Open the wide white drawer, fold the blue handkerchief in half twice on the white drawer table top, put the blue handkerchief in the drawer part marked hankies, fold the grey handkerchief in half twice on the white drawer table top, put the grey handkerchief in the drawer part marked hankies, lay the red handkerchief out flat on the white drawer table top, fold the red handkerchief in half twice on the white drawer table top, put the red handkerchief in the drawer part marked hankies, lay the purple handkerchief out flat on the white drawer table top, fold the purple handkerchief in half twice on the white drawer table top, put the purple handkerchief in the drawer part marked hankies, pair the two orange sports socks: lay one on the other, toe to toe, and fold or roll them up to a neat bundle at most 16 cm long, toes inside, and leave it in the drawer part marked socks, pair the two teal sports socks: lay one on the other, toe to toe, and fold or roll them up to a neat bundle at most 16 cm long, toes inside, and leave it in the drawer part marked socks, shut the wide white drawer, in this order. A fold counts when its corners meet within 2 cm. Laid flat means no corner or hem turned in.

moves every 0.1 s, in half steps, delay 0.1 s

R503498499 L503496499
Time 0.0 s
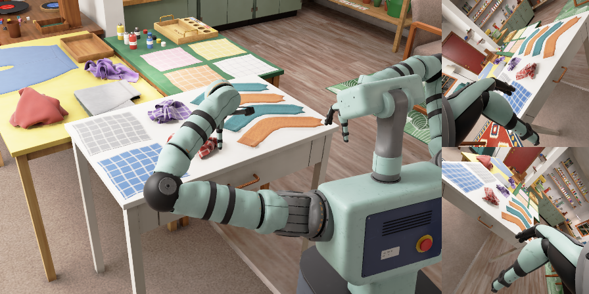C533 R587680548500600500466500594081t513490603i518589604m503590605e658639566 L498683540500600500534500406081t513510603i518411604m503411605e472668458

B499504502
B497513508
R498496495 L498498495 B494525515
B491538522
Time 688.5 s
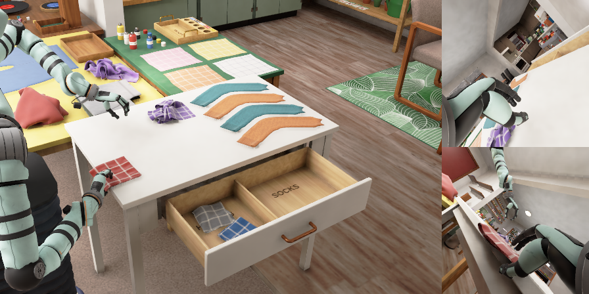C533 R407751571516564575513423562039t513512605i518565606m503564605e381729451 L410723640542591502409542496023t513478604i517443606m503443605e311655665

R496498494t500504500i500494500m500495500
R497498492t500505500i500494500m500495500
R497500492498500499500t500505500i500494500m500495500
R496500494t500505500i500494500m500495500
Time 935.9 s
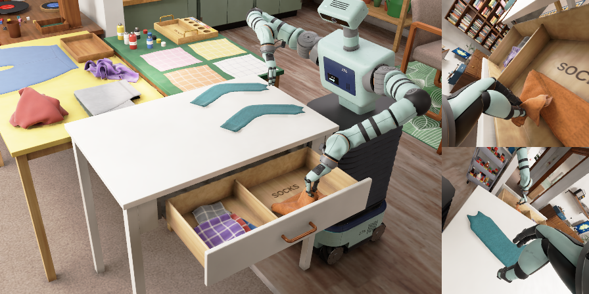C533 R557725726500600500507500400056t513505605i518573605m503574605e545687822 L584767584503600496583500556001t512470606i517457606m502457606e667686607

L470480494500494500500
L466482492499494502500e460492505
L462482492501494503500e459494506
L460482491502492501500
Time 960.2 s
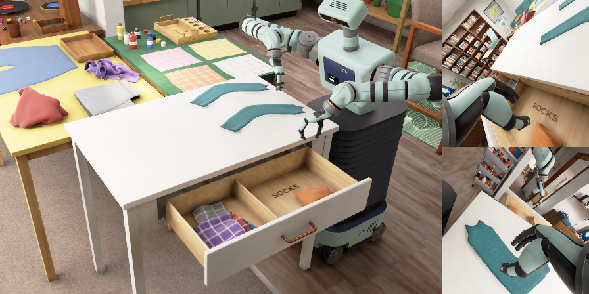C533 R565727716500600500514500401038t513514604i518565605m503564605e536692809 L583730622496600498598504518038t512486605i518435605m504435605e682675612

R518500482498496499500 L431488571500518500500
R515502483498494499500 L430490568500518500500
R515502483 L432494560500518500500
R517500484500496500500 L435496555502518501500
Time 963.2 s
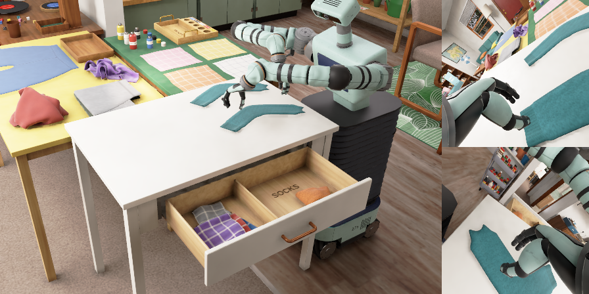C533 R567730717500600500522500402038t513514604i518565605m503565605e525696799 L515730679500600500593500464038t512486605i518435605m504435605e606680642

B500440476
B500442477
B500447479
L506496496 B500455482
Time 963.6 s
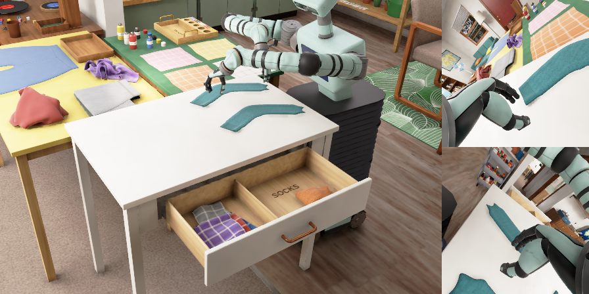C533 R551730746500600500515499401038t513514604i518565605m503565605e515696830 L496730712500600499591499458038t512486605i518435605m504435605e586680667

B500466486
B500480492
hold
R506496492
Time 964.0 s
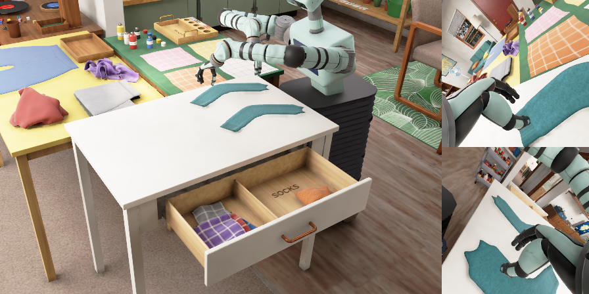C533 R544730761500600499511499401038t513514604i518565605m503565605e511696848 L488731729501600499589499455038t512486605i518435605m504435605e574680683

hold
hold
hold
hold
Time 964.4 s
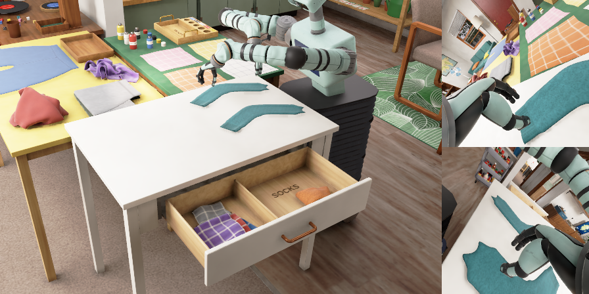C533 R545730759500600500511500401038t513514604i518565605m503565605e511696849 L489730728500600500589500455038t512486605i518435605m504435605e574680683

hold
hold
hold
hold
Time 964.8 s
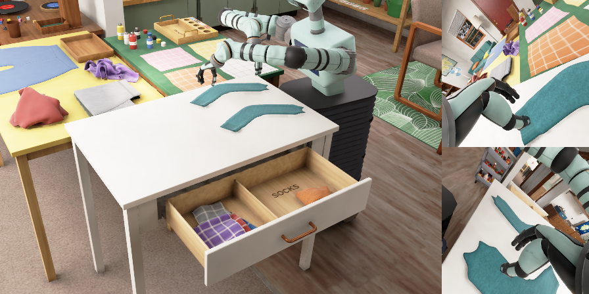C533 R545730760500600500511500401038t513514604i518565605m503565605e511696849 L489730728500600500589500455038t512486605i518435605m504435605e574680683

R504520504 L490518497
R507542508 L481540493
R506550505 L481548493
R506550505 L487548494
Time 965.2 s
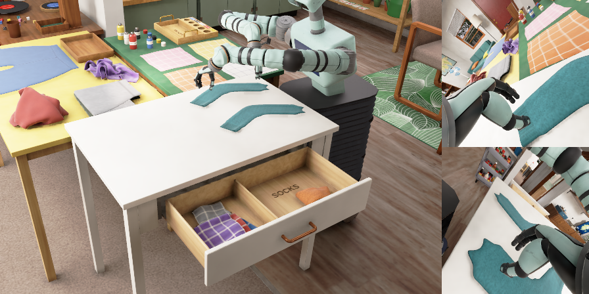C533 R546738761500600500512500401038t513514604i518565605m503565605e511701850 L485738727501600500589499455038t512486605i518435605m504435605e571685684

R505550503 L496548498
R504546500 L502544501501500503500
R504528500500498500500 L504528500
R502508501
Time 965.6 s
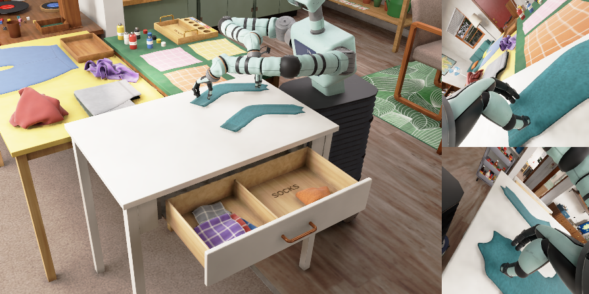C533 R546747761500600500512500401038t513514604i518565605m503565605e511707850 L484747726500600500589500455038t512486605i518435605m504435605e570690684

hold
hold
L502496501
hold
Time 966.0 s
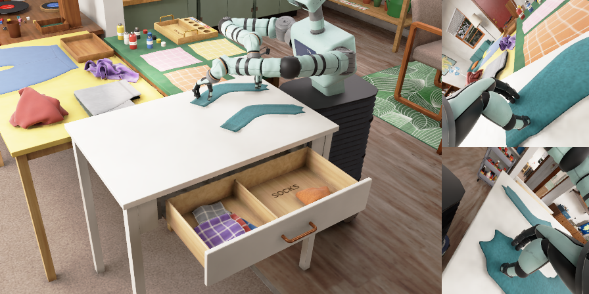C533 R546748761500600500512500401038t513514604i518565605m503565605e511708850 L484748726500600500589500455038t512486605i518435605m504435605e570691684

R503498499
R503500499 L504500500
L504502500
R504500500 L503502499
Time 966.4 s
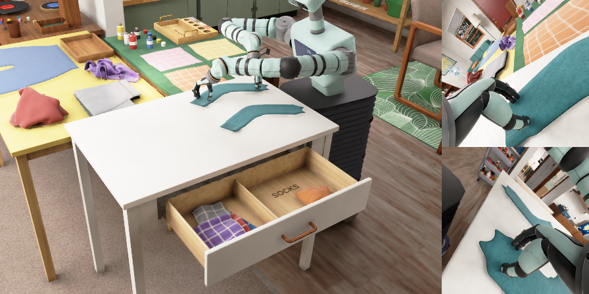C533 R546748761500600500512500401038t513514604i518565605m503565605e511709850 L484748726500600500589500455038t512486605i518435605m504435605e570691684

R504502502 L502502501
R502502501 L504502502
R503502499 L504502500
R503502499 L503502499
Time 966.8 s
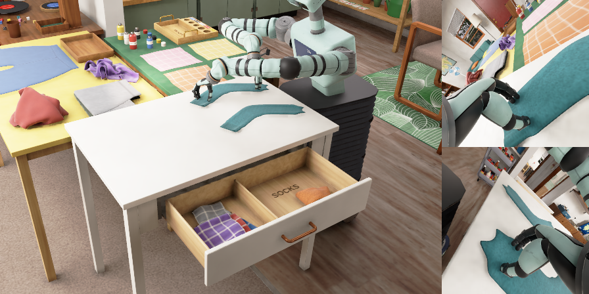C533 R546749761500600500512500401038t513514604i518565605m503565605e511709850 L484749726500600500589500455038t512486604i518435605m504435605e570692684

hold
Lt501500500
Lm500500501
Ri500500501
hold
Rt500501501 Lm500501500
Rt500505500i500495500m500495500 Lt500495500i500505500m500505500
Ri500494500
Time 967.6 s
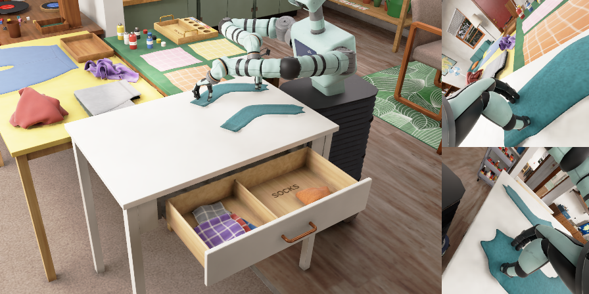C533 R546749761500600499512499401038t512514605i517564606m503564605e511709850 L484749726499600500589501455038t512486604i518435605m504436605e570692684

Rt500505500i500494500m500495500 Li500505500m500505500
Rt500505500i500494500m500495500 Lt500496500i500505500m500505500
Ri500493500m500495500 Lt500496500i500505500m500505500
Rt500505500i500493500m500495500 Lt500496500i500505500m500505500
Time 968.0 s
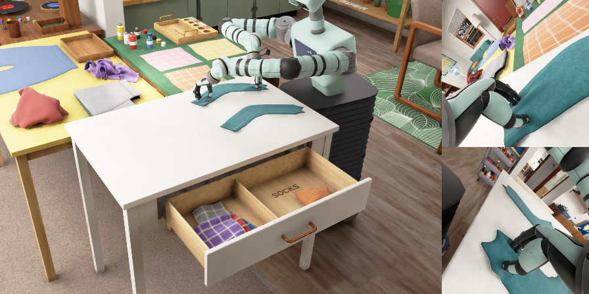C533 R546749761500600499512499401026t512519605i517558606m503558605e511709850 L484749726500600500589500455028t512482605i518442605m504442605e570692684

R500500500t500505500i500493500m500495500 Lt500495500i500505500m500505500
Rt500505500i500493499m500495500 Lt500495500i500505500m500505500
Rt500505500i500493499m500495500 Lt500494500i500505500m500505500
Rt500505500i500493500m500495500 Lt500494500i500505500m500505500
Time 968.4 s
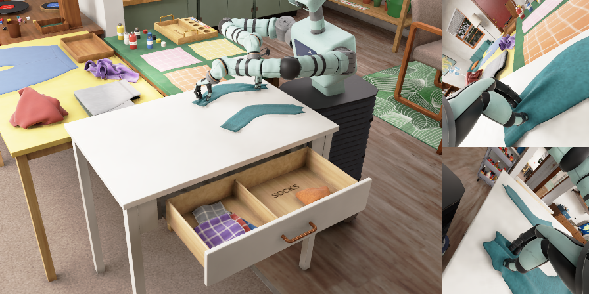C533 R546749761500600500512500401013t512524605i517549605m503551605e511709850 L484749726500600500589500455017t512478605i518448605m504449605e570692684

Rt500506500m500495500 Lt500494500i500505500m500505500
R502502501t500506500i500494500m500495500 Lt501494500i500505500m500505500
Rt500506500i500493498m500495500 L503502499t501493500i500506500m500505500
Rt500507500i500493498m500495500 Lt501493499i500505500m500505500
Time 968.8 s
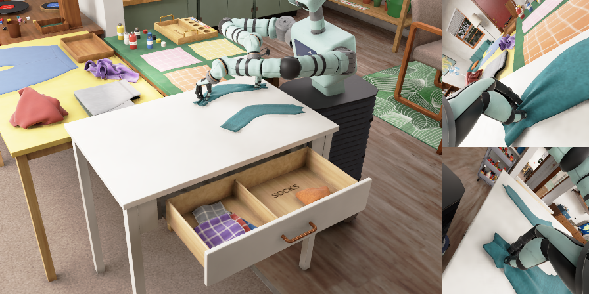C533 R546749761500600500512500401004t512529605i518544606m503546605e511709850 L484749726500600500589500455008t512474605i518454606m504454605e570692684

Rt500505500m500494500 Lt500492499i500506499m500505500
Rt501503499i500499500m500494500 L502502501t500492499i500507498m500506499
R500502500t501511497i499496498m500497498 Lt500496499i500503499m500501499
Rt502519494i499490496m501495497 Lt501487496i499508497m500504498
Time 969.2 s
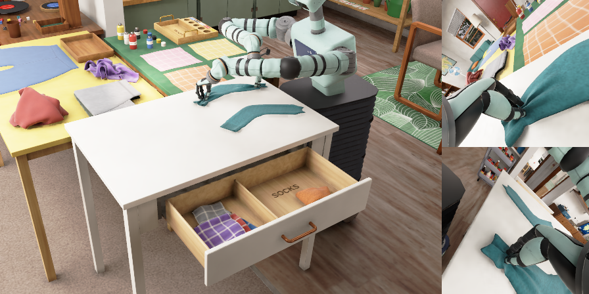C533 R546749761500600500512500401000t512529606i518541605m503542606e511709850 L484748726500600500589500455001t512471606i518457606m504458606e570692684

R502500501t503526490i498486493m501494495 Lt502479492i498513494m500507496
Rt503527489i497486493m501493496 Lt503475490i498516493m501509496
R501502498 Lm501508496
hold
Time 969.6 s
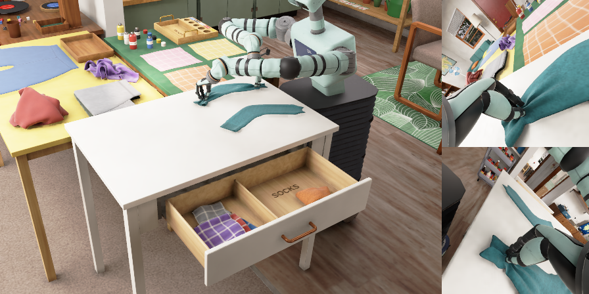C533 R546749761500600500512500401000t511531606i519539605m503542605e511709850 L484749727500600500589500455000t512470605i518458605m504459605e570692684

L503502499
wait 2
R502490501 L503490499
R501476503 L500478500
R501464503 L499464502
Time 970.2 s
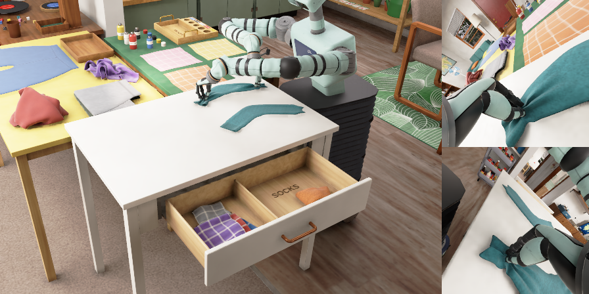C533 R546747761500600500512500401000t511532605i519540605m503542605e511707851 L484747727500600500589500455000t512470605i517458605m504459605e570691684

R500454504502502501500 L501452507
R498450508 L499450511501500498500
R496450512500500500500 L497450510
R495452511 L496452509
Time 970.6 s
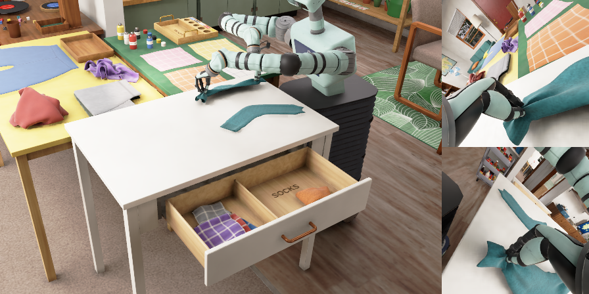C533 R545739762500600501511501401000t511532605i519539605m503542605e511701851 L483739728500600500589500455000t512470605i517458605m504459605e570688686

R496452507 L496452507
R500450504 L499450506
R501450503 L500450504
R501452503 L503450504
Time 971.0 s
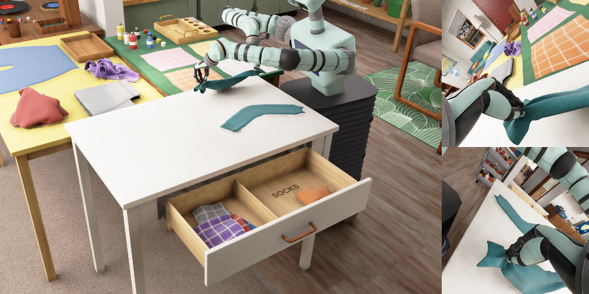C533 R544729764500600500512500401000t511532605i519539605m503542605e513694854 L482729729501600500589499455000t512470605i517458605m504459605e570683688

R501454503 L501452503e496482516
R502462501 L502462501e495484515
R502472501 L502474501
R503484499 L503484499
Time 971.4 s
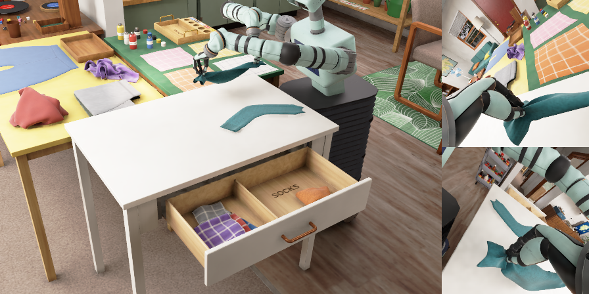C533 R544720765500600500512500401000t511532605i519539605m503542605e514688855 L482719730501600500589499455000t512470605i517458605m504459605e570679691

hold
hold
hold
R502498501
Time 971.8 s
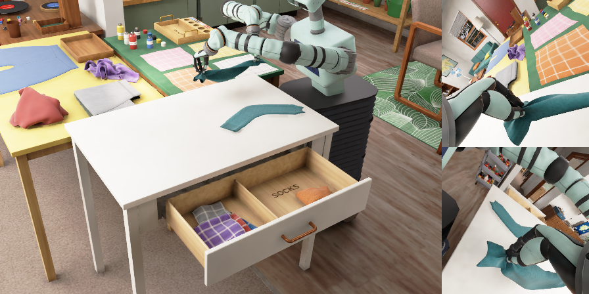C533 R544718765500600500512500401000t511532605i519539605m503542605e514687854 L482718730501600500589500455000t512470605i517458605m504459605e570678691

hold
hold
hold
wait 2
B499503500
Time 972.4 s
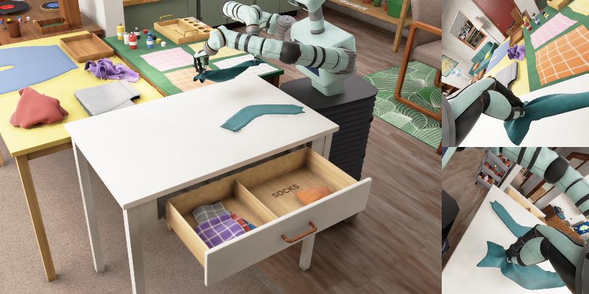C533 R544718765500600500512500401000t511532605i519539605m503542605e514687855 L482718730501600500589500455000t512470605i517458605m504459605e570678691

B498513500
B496527500
B494540499
B493550499
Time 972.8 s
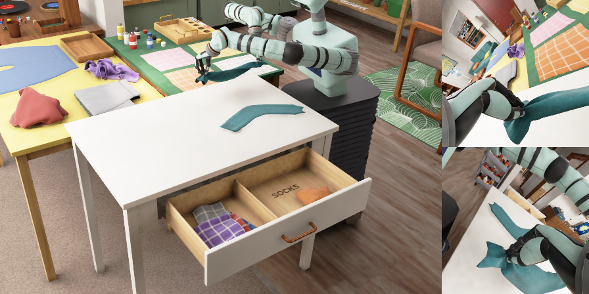C533 R549718757500600500511500401000t511532605i519539605m503542605e520687845 L487718722501600500589499455000t512470605i517458605m504459605e576678681

B492557500
B491559500
B491556499
B492550499
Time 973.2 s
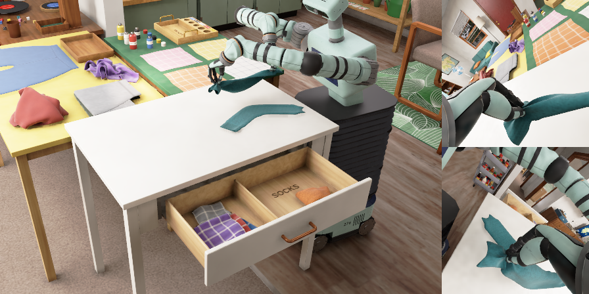C533 R562718737500600501512501401000t511532605i519539605m503542605e531687829 L500718702501600501589500454000t512470605i517458605m504459605e586678666

B494542500
B496530500
B498516500
hold
